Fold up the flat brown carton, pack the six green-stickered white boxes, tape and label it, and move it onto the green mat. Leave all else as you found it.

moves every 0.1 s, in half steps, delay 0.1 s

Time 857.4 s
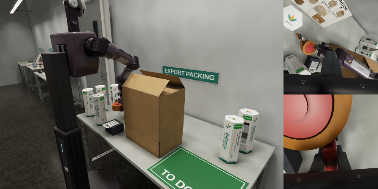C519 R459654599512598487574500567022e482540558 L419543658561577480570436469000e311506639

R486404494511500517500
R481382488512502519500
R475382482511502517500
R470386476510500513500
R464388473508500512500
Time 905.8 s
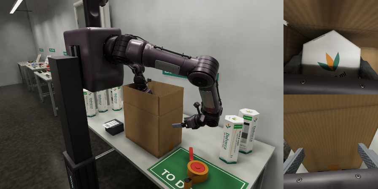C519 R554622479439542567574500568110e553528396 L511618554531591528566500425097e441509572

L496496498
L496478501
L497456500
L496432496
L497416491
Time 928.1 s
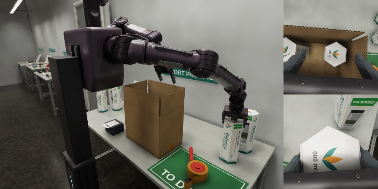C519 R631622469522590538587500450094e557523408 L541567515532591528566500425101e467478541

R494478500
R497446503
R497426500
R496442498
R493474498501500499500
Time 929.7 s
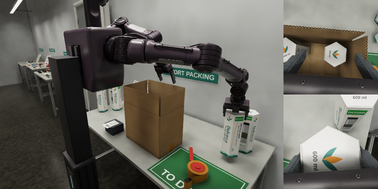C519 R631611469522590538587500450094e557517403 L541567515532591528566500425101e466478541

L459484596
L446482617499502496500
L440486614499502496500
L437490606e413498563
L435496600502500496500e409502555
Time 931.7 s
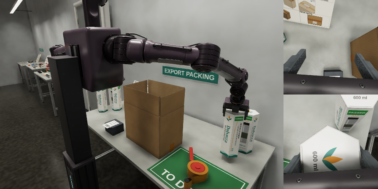C519 R631611469522590538587500450094e557518403 L447581593546585526560491421101e347522544

L385538515500502497500e458538403
L384538511e467524410
L391536507e477516423
L432520504e488506459
L476506501500500500500e497498491
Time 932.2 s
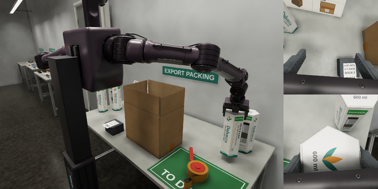C519 R631611469522590538587500450094e557518404 L420590595548584525559490420101e339529521

hold
hold
hold
hold
L497498497
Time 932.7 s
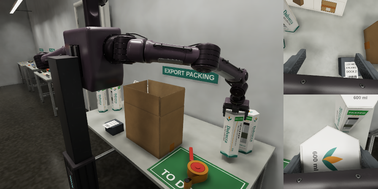C519 R631611469522590538587500450094e557518404 L420590596547584525559491420101e339529521

hold
hold
L499500499
hold
hold
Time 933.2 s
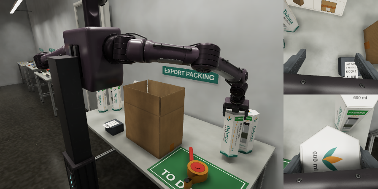C519 R631611469522590538587500450094e557518404 L420590595547584525560491420101e339529521

R488448519500492497500
R478402540502484496500
R474382552503480494500
R469386549503478494500
R469386551503478494500
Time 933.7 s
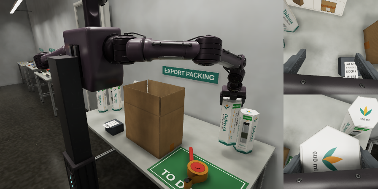C519 R626589479519589542593497463094e557509401 L420590595547584525560490420101e339529521

R467390550503478494500
R462392550503476494500
R458392548502474493500 L499498499
R453392550502474493500
R449394548504474493500
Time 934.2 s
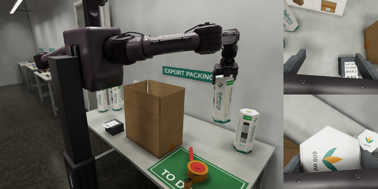C519 R616560493514587546599492485094e557499404 L420590595547584525560490420101e339529521

R443396548504472493500
R439400543502472493500e495456521
R434404543503472492500
R427408542503470492500
R420412540503468492500e490454518
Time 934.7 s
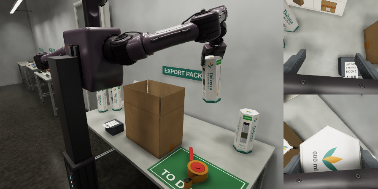C519 R598534506506586551598486512094e556489408 L420590595547584525560490420101e339529521

R413418536503466492500e487454512
R406426531503466492500e483452508
R400434528503466492500e484458509
R393440524503466492500e486464505
R389450519503466492500e483464502
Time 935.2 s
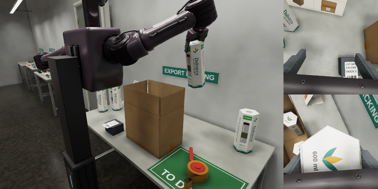C519 R572515515495584553588478542094e552477409 L420590596547584525560490420101e339529521

R385458515503466492500e484470501
R382466509503466492500e490482501
R381472505503466492500e493486501
R380480501503466492500e494488503
R378486496503468492500e496490504
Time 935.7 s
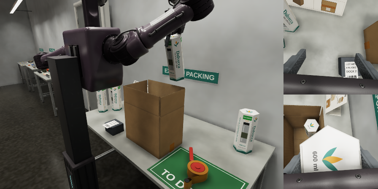C519 R539507518485584552568471567094e548471409 L420590596547584525559490420101e339529521

R379492491503470492500e496492507
R379496488504470493500e495492510
R377500486503470494500e500496517
R377504484503472494500e501496524
R382508482504474493500
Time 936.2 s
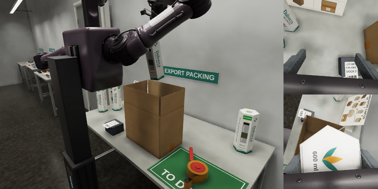C519 R505507516476584548544466583094e548469413 L420590596547584525560490420101e339529521

R382512480504474493500
R390512477503476494500
R433506484502486496500
hold
hold
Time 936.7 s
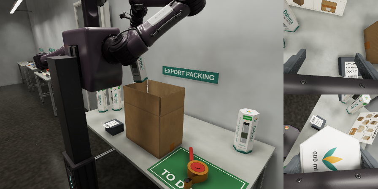C519 R483510512472585544528463588094e546467419 L419590596548584525560490420101e339529521

R506496497
hold
hold
R497496494
R499498493
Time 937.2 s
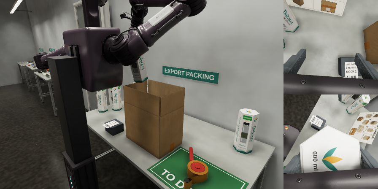C519 R484510512472585545529463588094e546467419 L420590596547584525559490420101e339529521

R502498493503500500500
hold
hold
hold
R495528513494500503500
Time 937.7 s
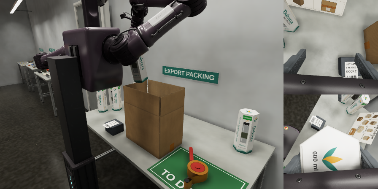C519 R484510512472585545529463588094e547467419 L420590596547584525560490420101e339529521

R492560529484500507500
R493576551474502511500
R498580568470502512500e489508602
R498586565471502513500e483516601
R497586552474502511500e485528592
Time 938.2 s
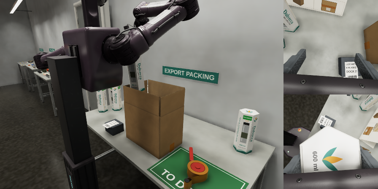C519 R482532527463590524532488594094e545470442 L420591596547584525560490420101e339529521

R498580530481500509500e488532569
R500570511489500505500
R501564499
R500566494
R502580496
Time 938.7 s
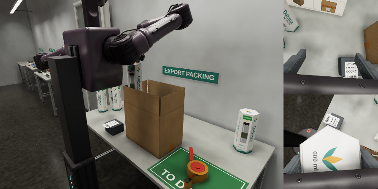C519 R482553532459590515533499594094e545479453 L420590595547584525560490420101e339529521

R504592499
R506600500
R506602500
R504604499
R503602497
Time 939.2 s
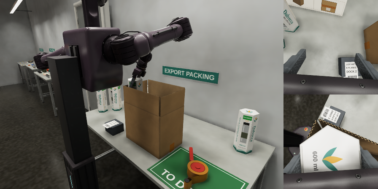C519 R483582533459590515533499594094e547494459 L420590596547584525559490420101e339529521

R502602496
R502598496
R500590494
R499582496
R502568496
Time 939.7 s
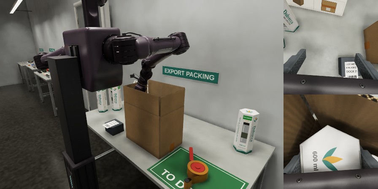C519 R483609533459590515533499594094e545509465 L420590596547584525560490420101e339529521

R502552496
R502532496
R499520496499500501514
R499508496499500501507
R499500496
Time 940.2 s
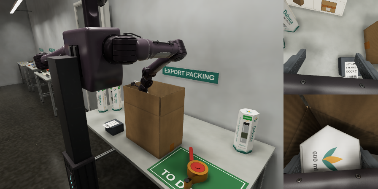C519 R483619533458590514533500595096e543515467 L420590596547584525560490420101e339529521

hold
R500494494
R500476494
R500454497
R503434494e507452493
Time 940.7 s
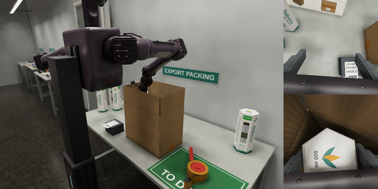C519 R484613533459590514533500594101e544512466 L420590596547584525559490420101e339529521

R507416493e510446485
R514400492e515442475
R519394488e514436468
R523392487e509436466
R519392488e508442465
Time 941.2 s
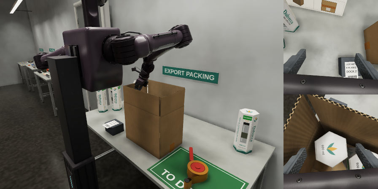C519 R488587531459590514533500594101e548495458 L420591596547584525560490420101e339529521

R510390493
R503400494
R500438497
R499480499
R499498499
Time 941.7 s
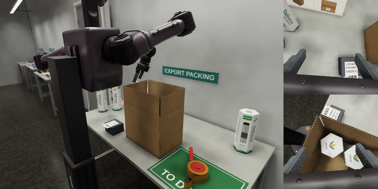C519 R489567531459590514533500594101e548485452 L419590596547584525560490420101e339529521

hold
hold
hold
R500500494
R500500494
